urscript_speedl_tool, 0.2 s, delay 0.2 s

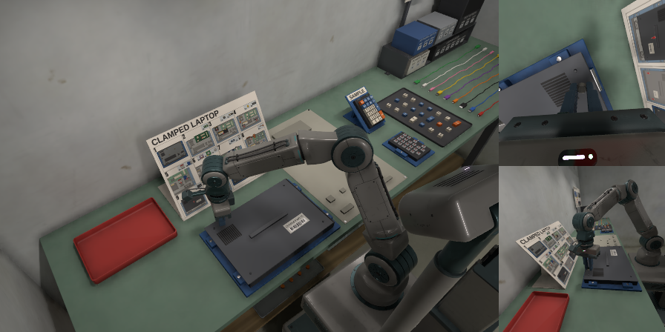R -106 915 628, -1 100 0, -29 0 96, 15. Base. Camera 986, -1 73 68, 100 2 0

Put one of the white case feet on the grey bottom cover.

speedl(in_tool([-0.006, 0.004, 0.034, 0.00, 0.00, 0.00]), a=5)
rq_move(255)
set_base([0.000, 0.000, 0.00])
